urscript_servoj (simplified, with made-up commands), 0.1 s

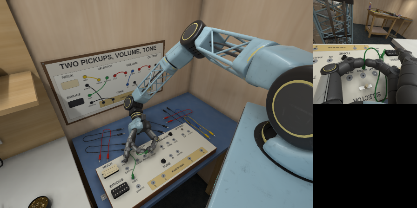R joints 47 89 38 86 -18 84 -61, 482 -49 92, -74 58 -34, 58 81 13, 1, tips 0 -15 157, 30 95 176, 0 10 159, -30 95 175. Torso joints 779. Base. Camera 182 341 724, 44 -68 -59, -84 -55 2
servoj([0.8137, 1.5577, 0.6713, 1.4941, -0.3151, 1.4723, -1.0561])
rq_move(253)
set_thumb([0.000, -0.015, 0.157])
set_index([0.030, 0.095, 0.176])
set_middle([0.000, 0.010, 0.159])
set_ring([-0.030, 0.095, 0.175])
set_torso([0.779])
set_base([0.000, 0.000, 0.0000])

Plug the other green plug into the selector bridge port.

servoj([0.8141, 1.5559, 0.6711, 1.4957, -0.3165, 1.4701, -1.0562])
rq_move(255)
set_thumb([0.000, 0.002, 0.146])
set_middle([0.000, -0.016, 0.142])
set_ring([-0.030, 0.096, 0.175])
